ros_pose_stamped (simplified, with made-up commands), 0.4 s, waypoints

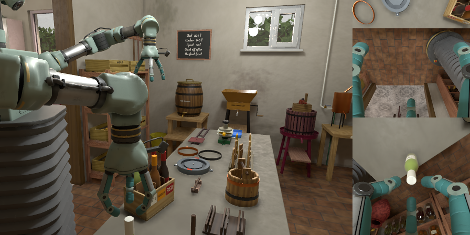R 425 -405 238, 0 0 -100, -9 -100 0, 39, tips 0 -28 146, 24 14 146, -24 14 147. L 540 284 475, 0 0 -100, 0 -100 0, 142, tips 0 82 147, 71 -41 147, -71 -41 147. Base. Camera 428 -874 536, 20 96 -22, 98 -20 2
right_pose: {position: {x: 0.4250, y: -0.4046, z: 0.2384}, orientation: {x: -0.999, y: 0.047, z: -0.001, w: 0.002}}
right_gripper: {position: 0.0393}
right_thumb: {thumb_x: 0.0000, thumb_y: -0.0276, thumb_z: 0.1465}
right_index: {index_x: 0.0237, index_y: 0.0139, index_z: 0.1462}
right_middle: {middle_x: -0.0240, middle_y: 0.0143, middle_z: 0.1467}
left_pose: {position: {x: 0.5401, y: 0.2841, z: 0.4747}, orientation: {x: -1.000, y: 0.000, z: 0.001, w: 0.000}}
left_gripper: {position: 0.1421}
left_thumb: {thumb_x: 0.0000, thumb_y: 0.0820, thumb_z: 0.1466}
left_index: {index_x: 0.0711, index_y: -0.0410, index_z: 0.1465}
left_middle: {middle_x: -0.0711, middle_y: -0.0411, middle_z: 0.1465}
base: {forward: 0.0000, left: 0.0000, turn_left: 0.000}

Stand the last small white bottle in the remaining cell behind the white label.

right_pose: {position: {x: 0.4252, y: -0.4060, z: 0.2367}, orientation: {x: -0.999, y: 0.047, z: -0.001, w: 0.000}}
right_thumb: {thumb_x: 0.0000, thumb_y: -0.0271, thumb_z: 0.1464}
right_index: {index_x: 0.0236, index_y: 0.0137, index_z: 0.1462}
right_middle: {middle_x: -0.0235, middle_y: 0.0143, middle_z: 0.1462}
left_pose: {position: {x: 0.5404, y: 0.2848, z: 0.4744}, orientation: {x: -1.000, y: 0.000, z: 0.001, w: 0.000}}
base: {forward: -0.0001, left: -0.0001, turn_left: 0.000}
